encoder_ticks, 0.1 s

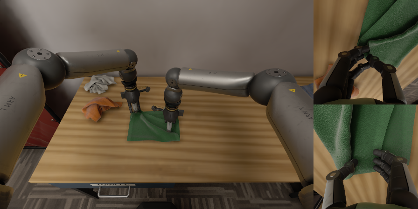R joints 84 17 -102 82 -76 -4 166, 542 -69 807, -1 -1 -100, 98 -17 -1, 37, tips 0 -28 145, 23 26 147, 0 27 146, -23 27 146. L joints 94 12 -117 62 -69 20 159, 623 121 841, -8 -3 -100, -95 -29 9, 3, tips 0 9 145, 23 -1 145, 0 -12 149, -23 8 141. Torso joints 720. Base. Head 0 49. Camera 135 0 1444, 66 0 -75, 0 -100 0
3005,2236,884,2984,1186,2006,3935,37,0,-28,145,23,26,147,0,27,146,-23,27,146,3118,2187,711,2755,1260,2277,3855,3,0,9,145,23,-1,145,0,-12,149,-23,8,141,720,0,0,2048,2049,2602

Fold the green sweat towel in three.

3002,2235,883,2981,1188,2005,3933,38,0,-29,145,23,26,147,0,27,147,-23,26,146,3117,2187,711,2755,1260,2278,3854,0,0,-13,133,23,7,141,0,7,140,-23,9,141,720,0,0,2048,2049,2603
